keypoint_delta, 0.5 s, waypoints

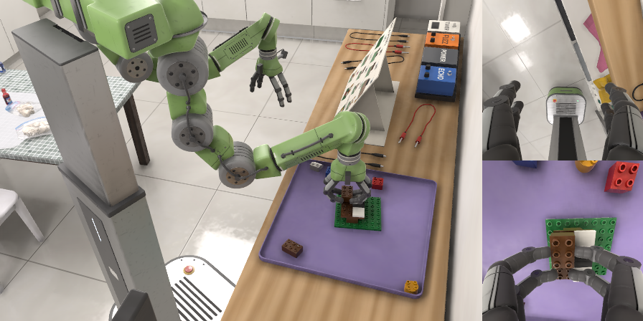R 212 1018 1026, 1 100 -1, 98 -1 -19, 27, tips 18 -21 131, 18 22 130, -18 16 128, -18 -15 128. L 20 961 1521, 0 100 0, 68 0 -74, 126, tips 18 74 147, 18 -74 147, -18 -74 147, -18 74 147. Base. Camera 1068, -6 64 77, 100 9 0

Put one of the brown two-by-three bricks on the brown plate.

R502504500514499496485499502t500504498i500493498m500500500r500500500 L500500500500500500500500500 B500500500
